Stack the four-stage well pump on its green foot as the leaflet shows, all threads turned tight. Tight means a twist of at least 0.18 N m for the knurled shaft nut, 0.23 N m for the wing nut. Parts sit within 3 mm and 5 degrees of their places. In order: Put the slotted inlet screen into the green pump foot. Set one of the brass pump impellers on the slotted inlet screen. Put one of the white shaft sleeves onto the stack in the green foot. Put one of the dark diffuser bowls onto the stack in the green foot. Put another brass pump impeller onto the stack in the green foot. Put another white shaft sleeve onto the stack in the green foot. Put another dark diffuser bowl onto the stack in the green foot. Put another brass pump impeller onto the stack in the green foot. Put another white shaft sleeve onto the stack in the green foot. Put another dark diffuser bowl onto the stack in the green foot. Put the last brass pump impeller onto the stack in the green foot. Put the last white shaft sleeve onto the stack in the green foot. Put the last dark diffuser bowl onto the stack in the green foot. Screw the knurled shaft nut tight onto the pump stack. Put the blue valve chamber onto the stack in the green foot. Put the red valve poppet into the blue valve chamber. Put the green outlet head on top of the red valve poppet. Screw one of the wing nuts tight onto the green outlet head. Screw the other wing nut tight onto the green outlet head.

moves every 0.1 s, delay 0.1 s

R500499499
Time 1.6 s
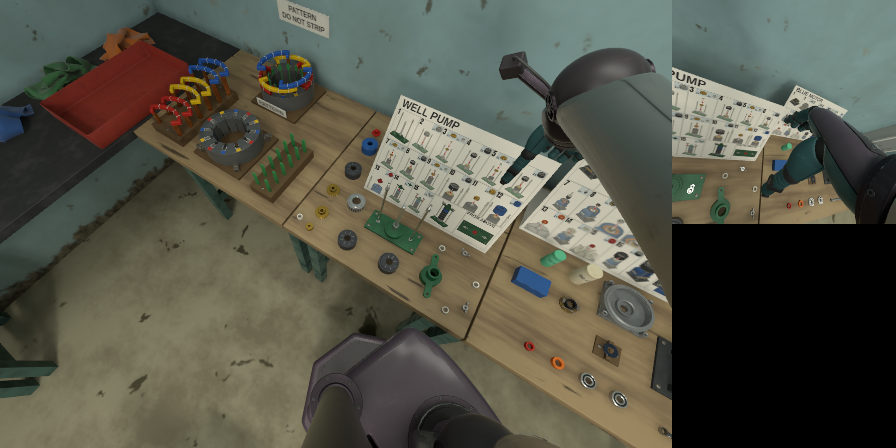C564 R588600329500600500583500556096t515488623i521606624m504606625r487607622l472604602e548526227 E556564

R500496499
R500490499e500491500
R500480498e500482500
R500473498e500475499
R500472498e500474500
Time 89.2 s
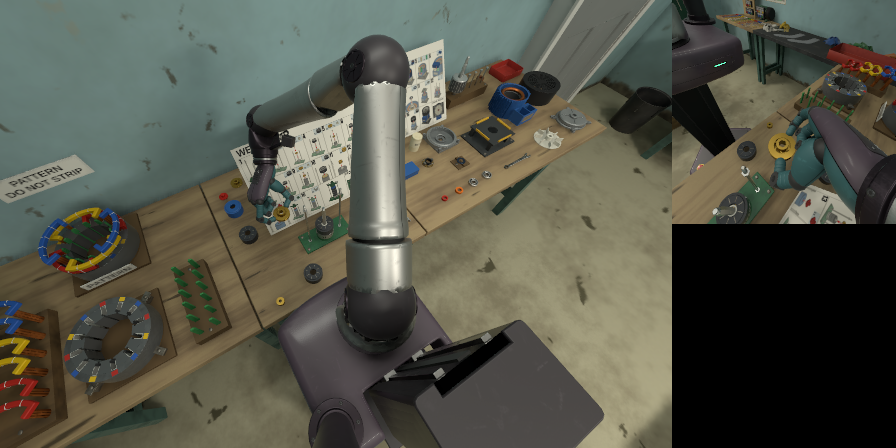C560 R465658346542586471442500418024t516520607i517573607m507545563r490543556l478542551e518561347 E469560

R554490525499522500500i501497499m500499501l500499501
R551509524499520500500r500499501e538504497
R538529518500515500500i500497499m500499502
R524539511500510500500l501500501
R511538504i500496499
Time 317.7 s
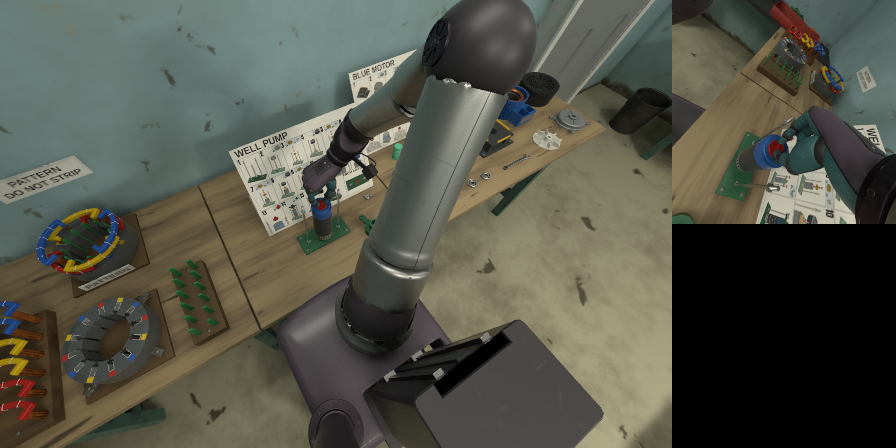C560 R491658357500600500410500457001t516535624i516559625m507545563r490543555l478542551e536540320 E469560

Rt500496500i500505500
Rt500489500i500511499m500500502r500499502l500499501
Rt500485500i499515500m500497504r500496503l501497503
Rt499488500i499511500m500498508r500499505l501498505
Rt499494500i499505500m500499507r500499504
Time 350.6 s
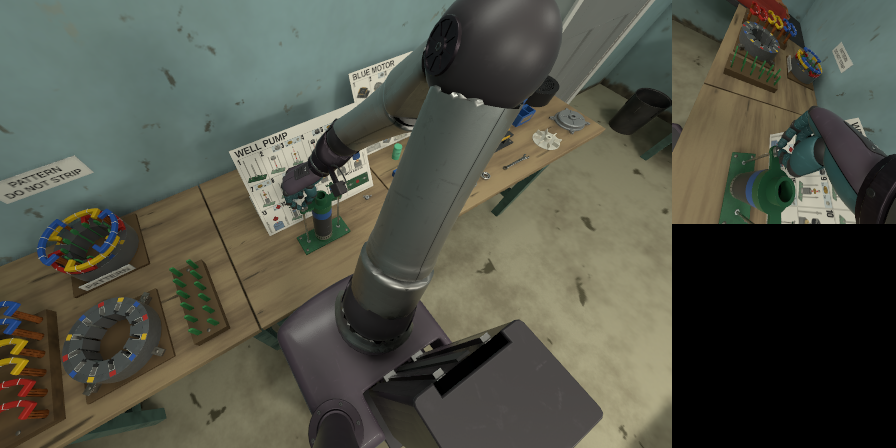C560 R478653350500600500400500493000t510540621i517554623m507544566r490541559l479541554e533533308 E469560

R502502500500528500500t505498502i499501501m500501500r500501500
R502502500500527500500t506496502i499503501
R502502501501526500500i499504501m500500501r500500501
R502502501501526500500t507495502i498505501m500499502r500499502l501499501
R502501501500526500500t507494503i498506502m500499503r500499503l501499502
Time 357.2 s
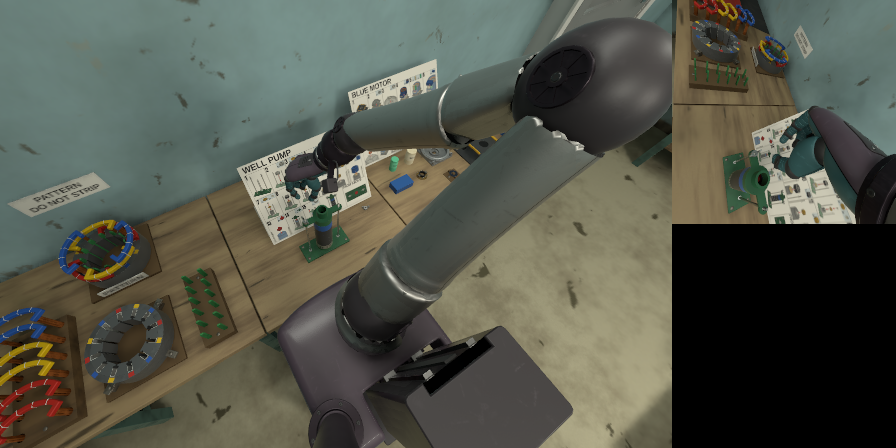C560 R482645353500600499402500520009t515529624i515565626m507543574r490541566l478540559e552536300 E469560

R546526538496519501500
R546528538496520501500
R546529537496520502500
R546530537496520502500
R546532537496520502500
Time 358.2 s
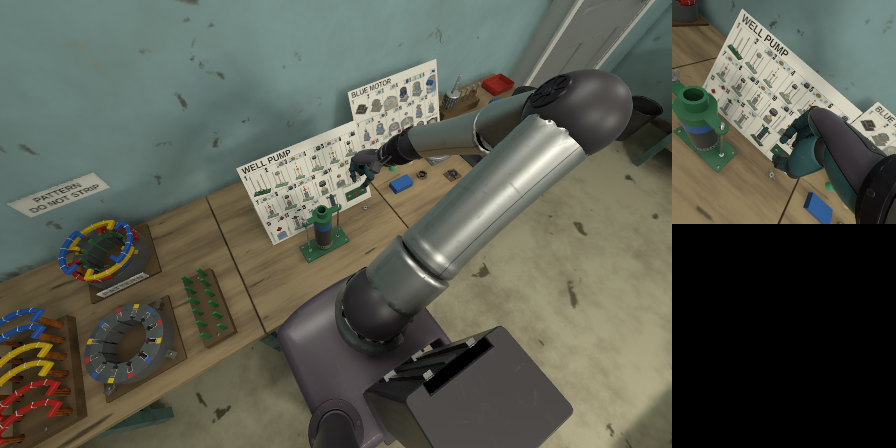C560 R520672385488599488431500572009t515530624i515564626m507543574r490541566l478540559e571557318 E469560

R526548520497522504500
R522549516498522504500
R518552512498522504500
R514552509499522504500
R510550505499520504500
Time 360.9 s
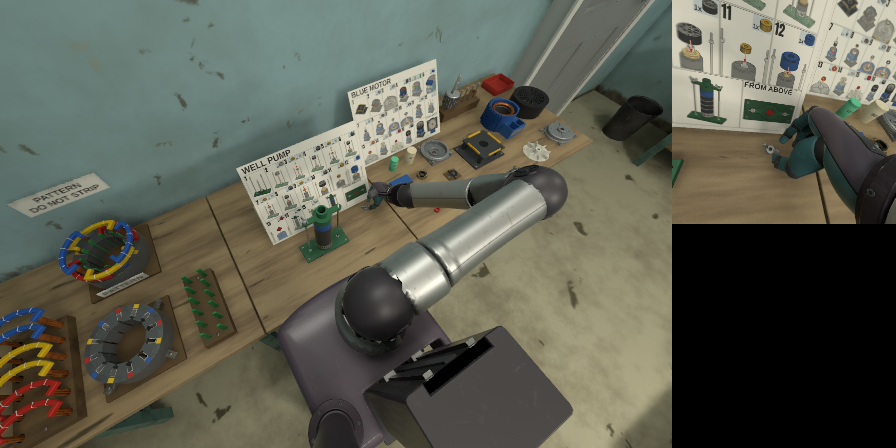C560 R533719396470595496486500599009t515530624i515564626m507543574r490541566l478540559e591605324 E469560

hold
hold
hold
Rt500504500i501493500
hold
Rt500504500i501493499
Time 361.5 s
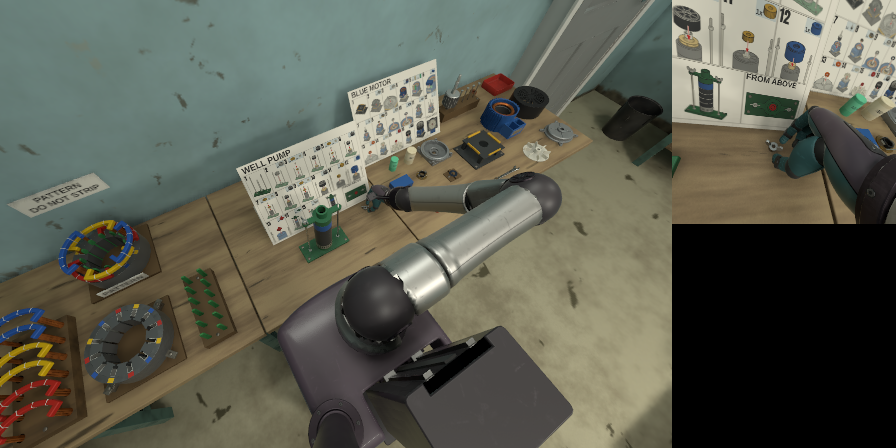C560 R532722396470595496486500599009t515530624i515564626m507543574r490541566l478540559e591608324 E469560

Rt500504500i501493499
Rt500504500
Rt499504500i500496500
Rt499504500i500497500
Rt500501500i500499500
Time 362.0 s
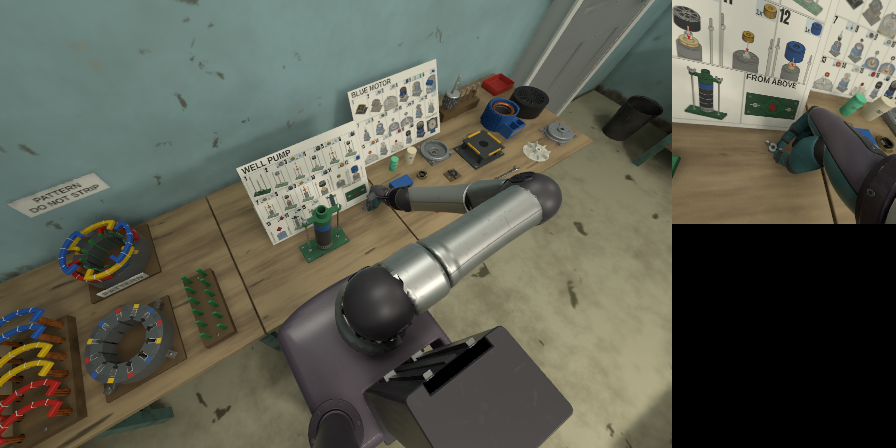C560 R532722396470595496486500599000t515536624i516553625m507543574r490541566l478540559e591608324 E469560

Rt501505498i501495498m500500499r500500498
Rt501508497i501492497m500500497r500500497l501500497
hold
Rt501508497i501492497m500500497r500500497
R499494500500497500500t501508498m500500497r500500497l500500498
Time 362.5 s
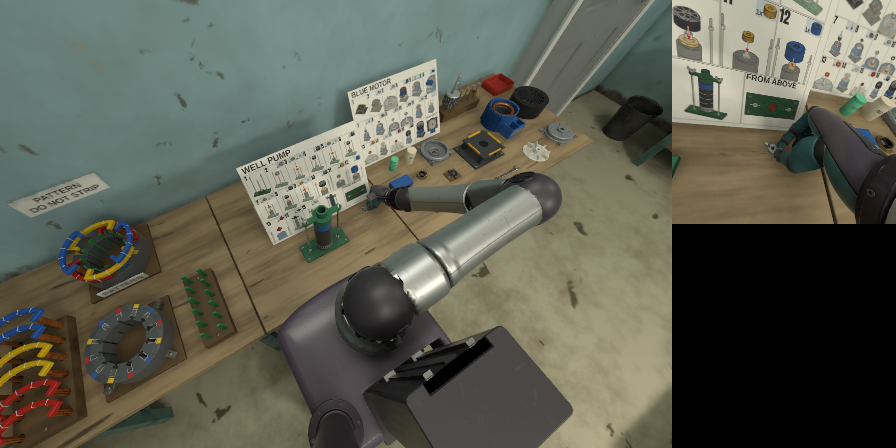C560 R532722396470595496486500599000t515538624i517552625m507543572r490540564l479540557e591608324 E469560

R499484500500491500500m500500497l500500498
R499473500500485500500m500500497r500500497l500501498
R499465500500481500500
R500460500500478500500m500500497r500500497l500501498
R499458500499477500500e480456509
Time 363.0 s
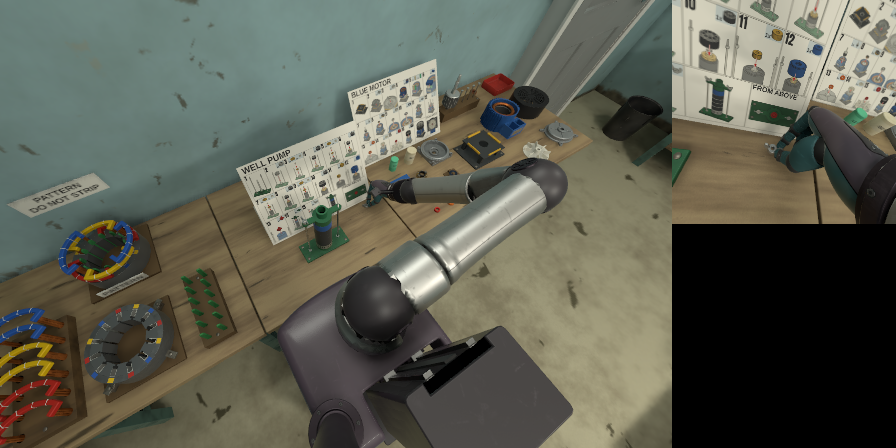C560 R532714396471595492471500596000t515538624i517552625m507543567r491540560l479540554e589599326 E469560

R499457500499476500500m500500497r499501498l500501498e479458508
R499458500499477500500
R499458500500477500500
R499458499500477500500m500501499r500501499l500500499
R498459499500477500500
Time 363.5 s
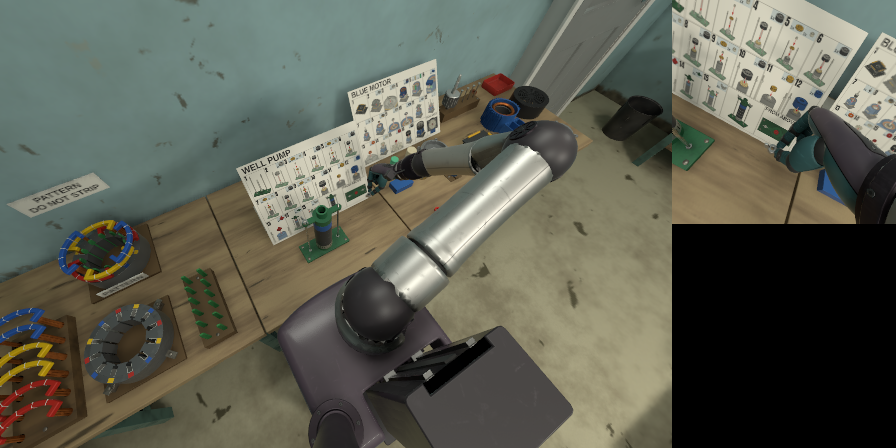C560 R532696396476595482440500580000t515538624i517552625m507544564r490541557l478542552e581582329 E469560

R497460499500477500500
R496463498499476500500m500501499r500501499
R496466497499476500500
R495470495499477500500
R494473494500477500500
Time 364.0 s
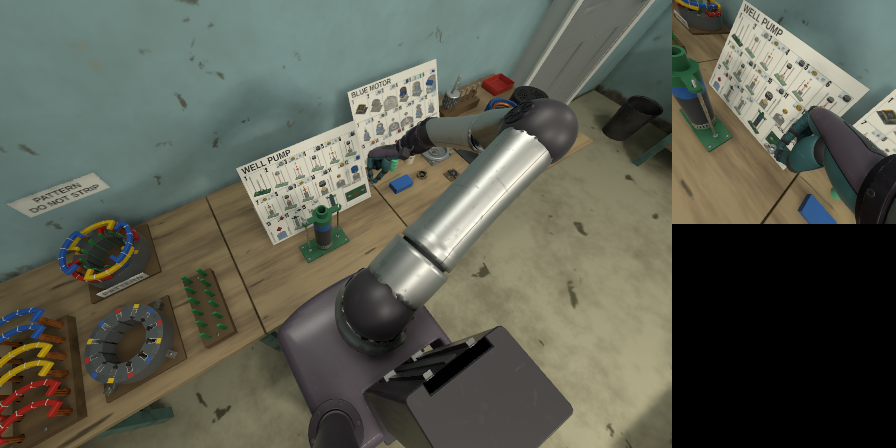C560 R531680396483595475417500556000t515538624i517552625m507545563r490542556l478542551e575574330 E469560

R492476493500477500500
R491479492500477500500
R490482491499477500500
R489485490499477500500
R488489488499477500500
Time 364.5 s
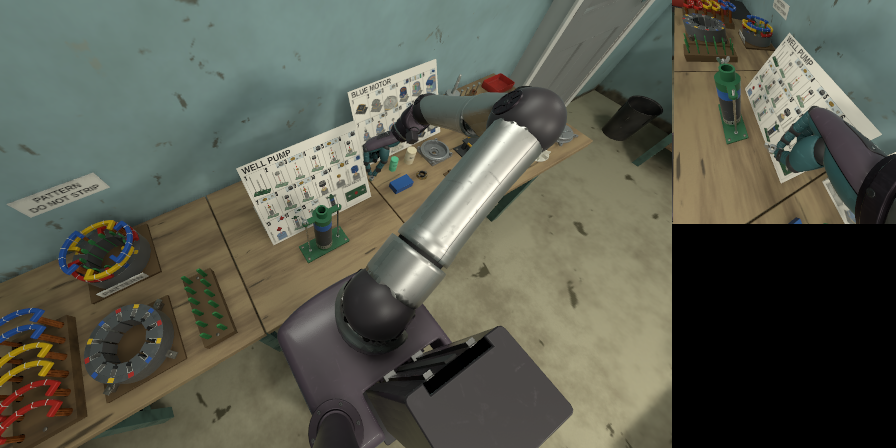C560 R529668393494595470402500520000t515538624i517552625m507545562r490543556l478542551e570572333 E469560

R487492487500477500500
R486494486500476500500
R485496485500476500500
R484497484499477500500
R485498484499477500500
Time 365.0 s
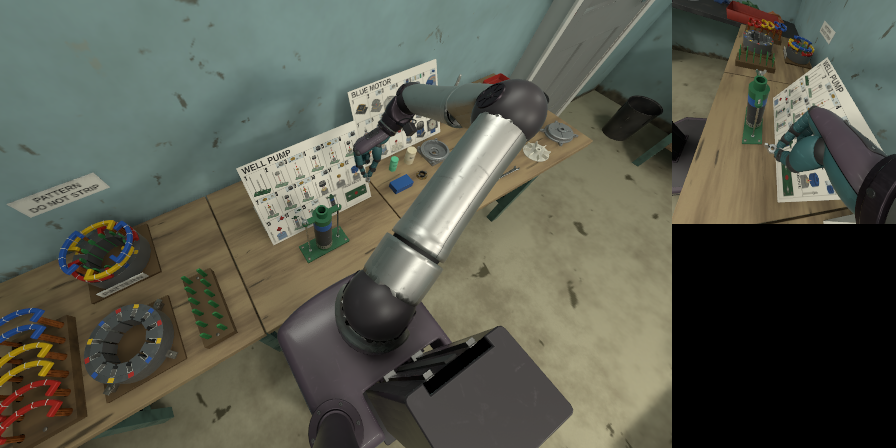C560 R523665387505595470401501484000t515538624i517552625m507545562r490543556l478542551e565572337 E469560

R485498484500477500500
R485498484500477500500
R485498484500477500500
R485498484500477500500
R485498484500477500500
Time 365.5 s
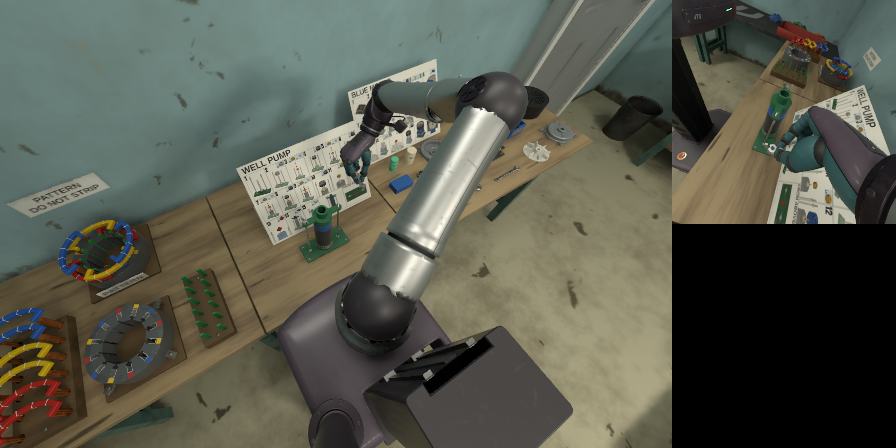C560 R517664381515595473413500451000t515538624i517552625m507545562r490543556l478542551e559571341 E469560

R485498484500477500500
R485498484500477500500
R485498484500477499500
R485498484499477499500
R486498484499477499500
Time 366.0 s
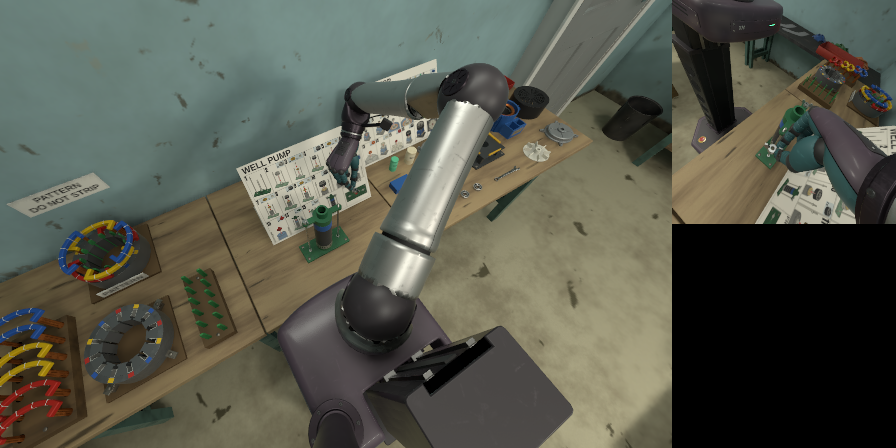C560 R511664375524595481436501423000t515538624i517552625m507545562r490543556l478542551e552570344 E469560

R486498484500477500500t502508497
R486498484500477500500
R486499484500477500500e486499505
R486499484500477500500
R487499485500478500500
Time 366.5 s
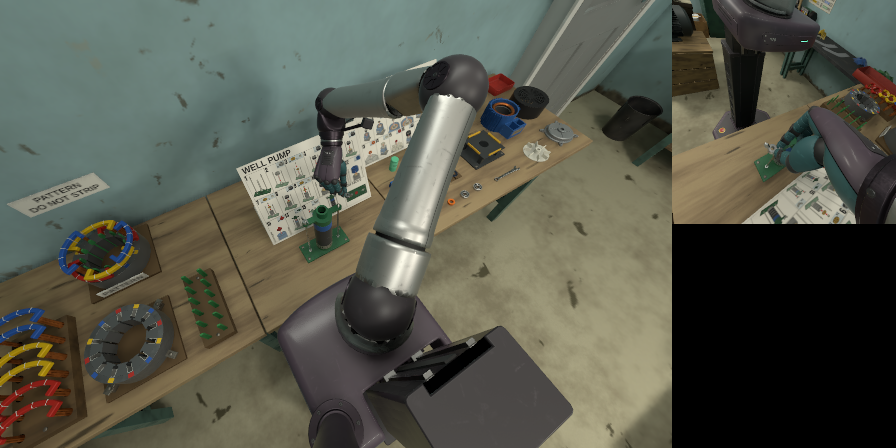C560 R505663368530595490467500406000t515538624i517552625m507545562r490543556l478542551e545568346 E469560

R487500485500479500500
R488501486499481500500
R489502487500482500500
R491503489500485500500
R493505491500488500500
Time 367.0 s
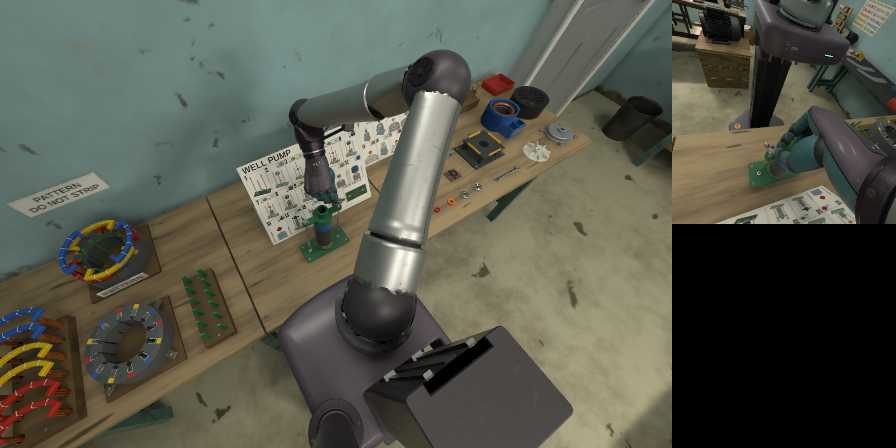C560 R500664363531595499498500400000t515538624i517552625m507545562r490543556l478542551e539567348 E469560

R496505494500492500500
R498504496
hold
hold
hold
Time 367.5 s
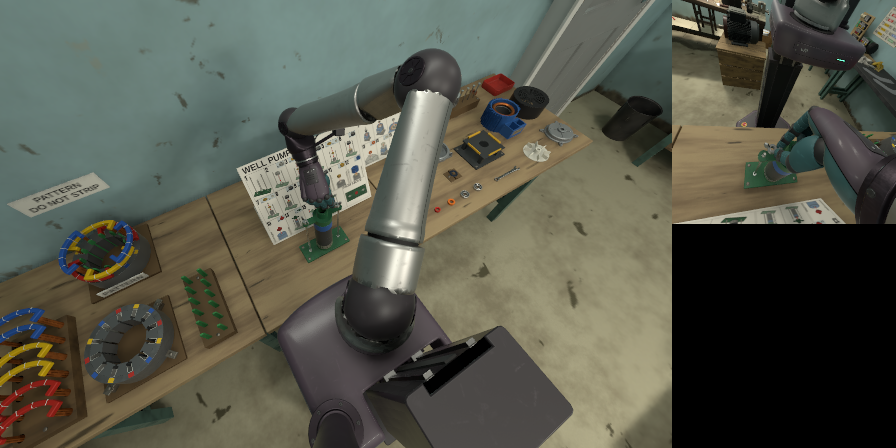C560 R497666361531595503510500400000t515538624i517552625m507545562r490543556l478542551e536567349 E469560

hold
hold
R501499499
R502500499
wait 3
R500499499
hold
hold
R503499504
R505499508
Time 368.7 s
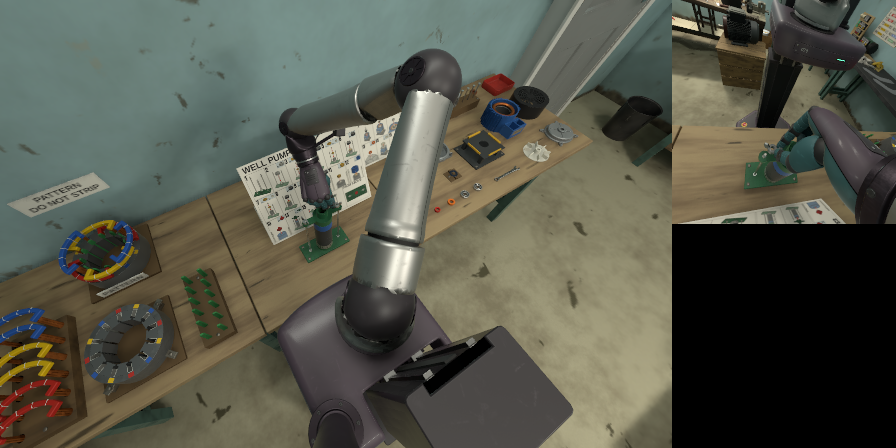C560 R498666361531595503510500400000t515538624i517552625m507545562r490543556l478542551e537567349 E469560

R505502508
R503505504
R501508501
R500510499
R500507499
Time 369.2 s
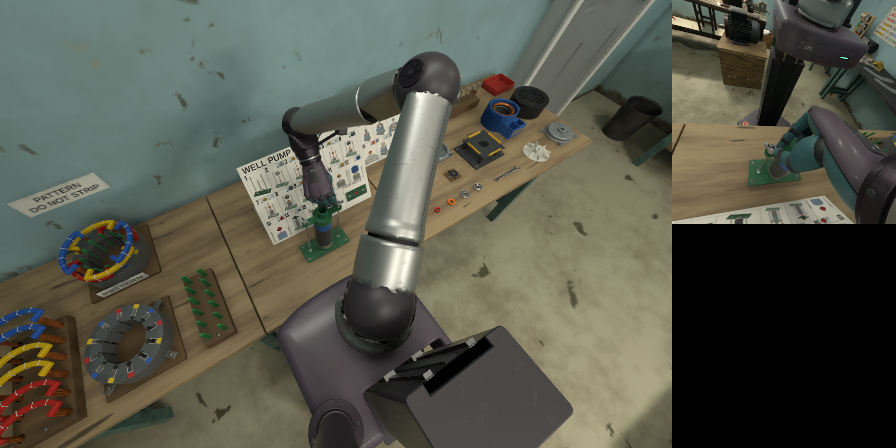C560 R499668363531595503510500400000t515538624i517552625m507545562r490543556l478542551e537569350 E469560

hold
hold
hold
R501499503500500502500t501504499i501496499
R501499507499500504500t500501500i500501500
R500499510499500506500t500497500i500502500
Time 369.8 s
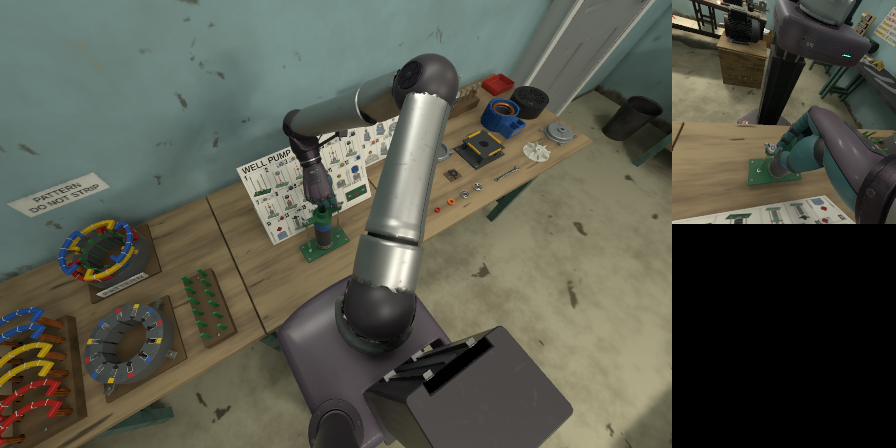C560 R499669364530595503510500400000t516539624i516553626m507545562r490543556l478542551e537570351 E469560

R499499510500500507500t500495500i500502499
R499499510500500509500t500488500i499509498m500500502r500499502l500499501
R499499510500500511500t500488500i499513498m500497504r500497503l501497503
R500499511499500512500i499512498m500499505r500498506l501498505
R501499511499500512500i499509499m499499507r500499504
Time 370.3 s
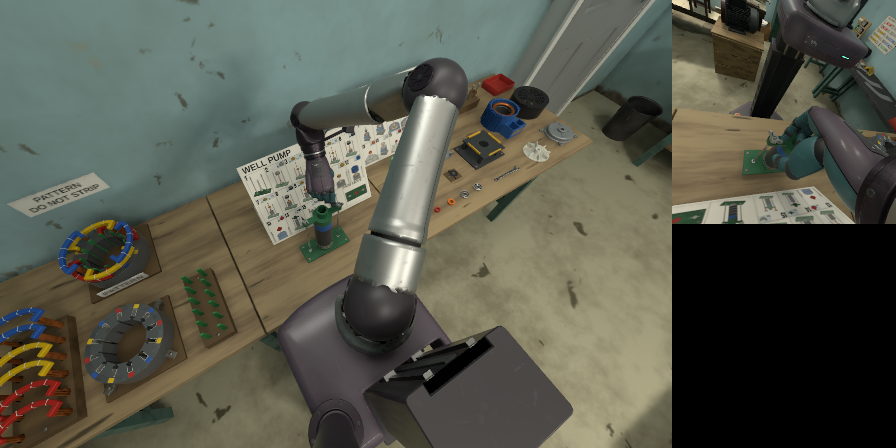C560 R498669368518598502510500400014t515527624i515568625m507544565r490540558l478539553e541571350 E469560

R503499511i500503500m499500506r500500503l500500502
R505500510500500504500i500499500m500500506r500500502l500500502
R509500509i501495501r500500502
R513500506i501493500r500500502
R516500502i502492500r500500502l501500502e510502497
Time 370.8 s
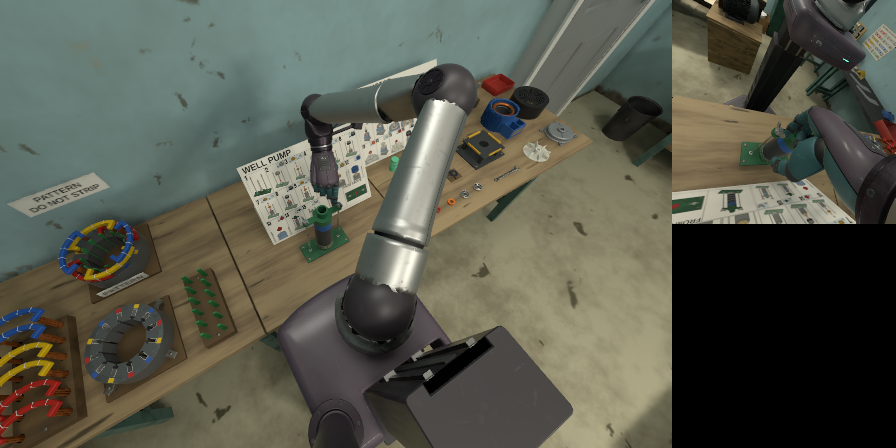C560 R499669373508600501510500400020t515524624i514576625m507543574r490540563l478539557e545573350 E469560

R518501498i502491500r500500502
R520501493500499499500i502492500r500500502l500500502
R515500490l500500501
R509500487
R503500485i500503501
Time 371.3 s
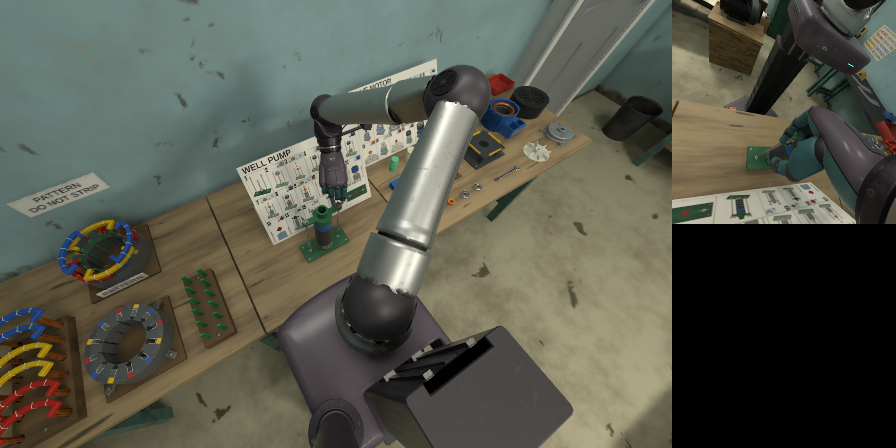C560 R505669371509600501510500400014t515524624i516563624m507544574r490540566l479539559e549573348 E469560

R497500486i500505501
R492500488i499507501
R488500491i499508501
R485500495i499509501
R484500500i499507501
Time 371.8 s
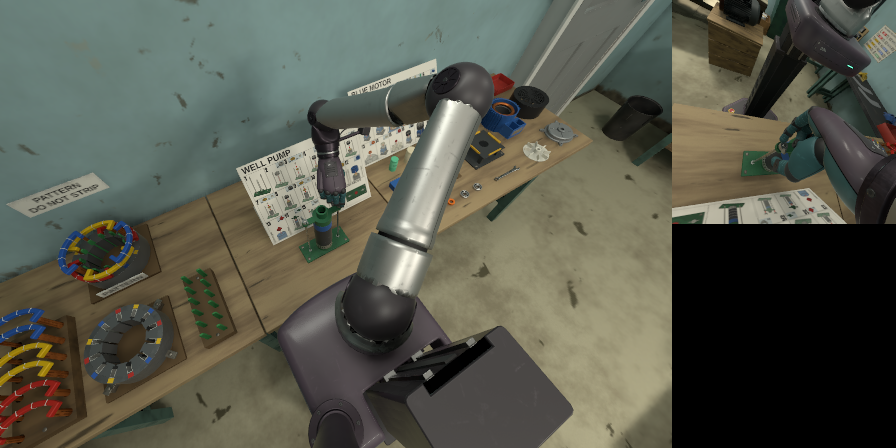C560 R503669367509600501510500401016t515525624i516567625m507544574r490540566l479539559e549571347 E469560

R484500504i498505501
R488500509
R492499512
R498499513i499497499
R503500512i500494499
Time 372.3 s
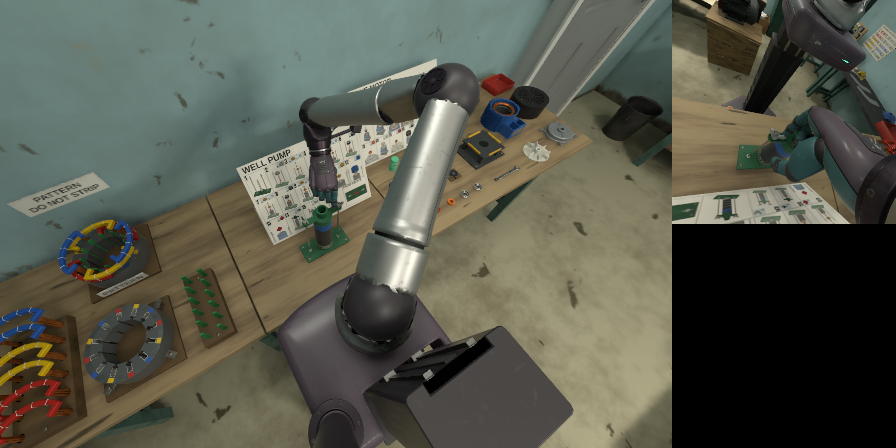C560 R498669370509600501510500401020t515524624i514576626m507544574r490540566l479539559e546573349 E469560

R509500510i501493499
R512500506i501491499
R515499502i502491499
R518500498i502491499
R519500494
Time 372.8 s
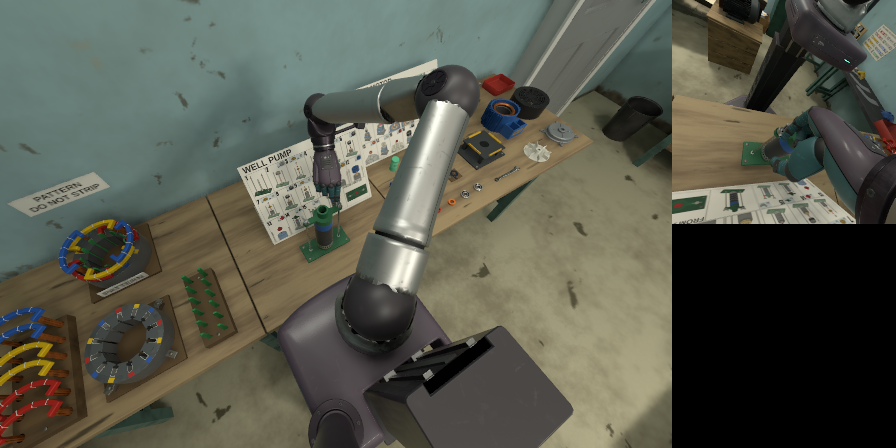C560 R502669373508600501510500400017t515524624i514569625m507544574r490540566l479539559e547574350 E469560

R515500490i501496500
R509500487i500501500
R503500485i500504501
R497500485i500506501
R493500487i499508501
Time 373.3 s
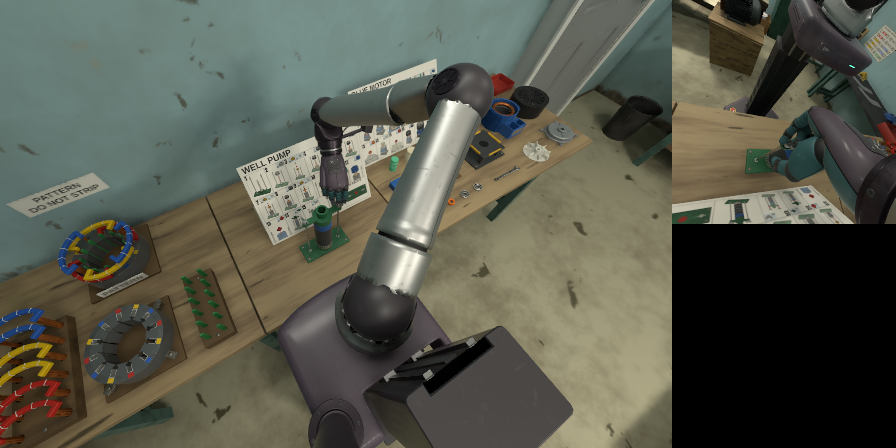C560 R505669369509600501510500400013t515525624i516562624m507544574r490540566l479539559e549571347 E469560

R488500491i499509501
R485500495i499510501
R484500500i499508501
R485500504i498506501
R488500508e494509508
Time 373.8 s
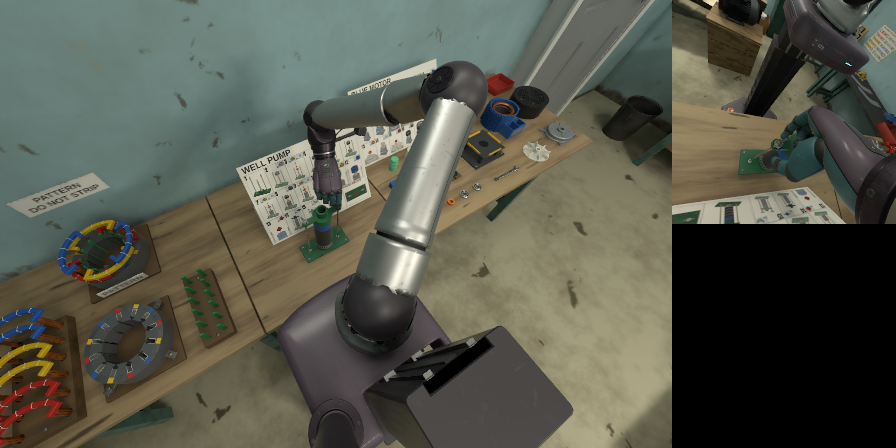C560 R500670367509600501510500401019t515525624i516574626m507544574r490540566l479539559e547571348 E469560

R492500511i499498500
R497500512i499496500
R503499512i500494500
R508499510i500492499
R512500507i501490499
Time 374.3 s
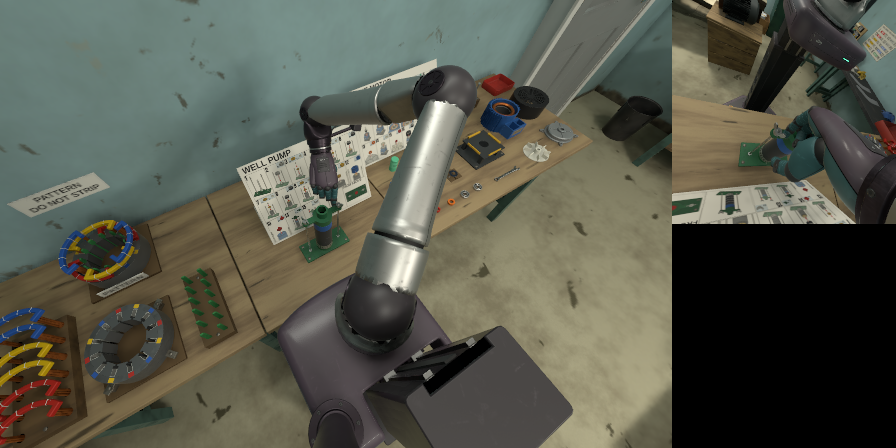C560 R499670372509600501510500401021t515524624i513577626m507544574r490540566l479539559e545574350 E469560

R515500502i502489499
R518500498i502490499
R518500493
R514500490i501497499
R509500487
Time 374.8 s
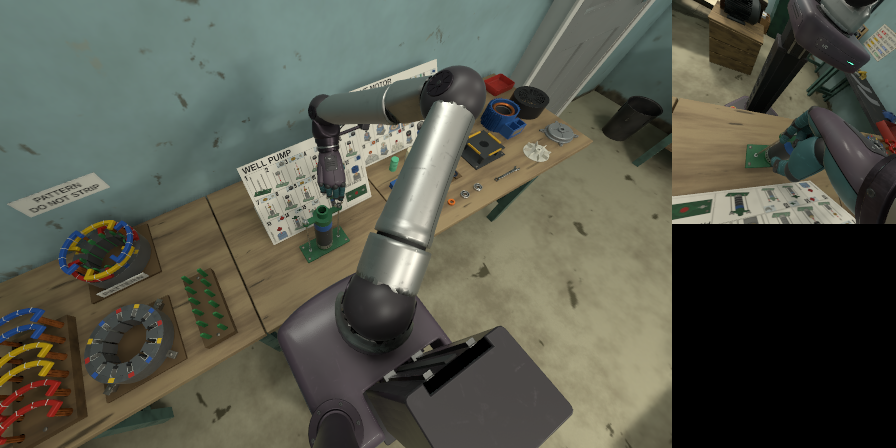C560 R504670372509600501510500400014t515524624i515563625m507544574r490540566l479539559e548574349 E469560

R504500485i500504500
R498500485i500507501
R493500487i499509502
R488500491i499510502
R485500495i499510502
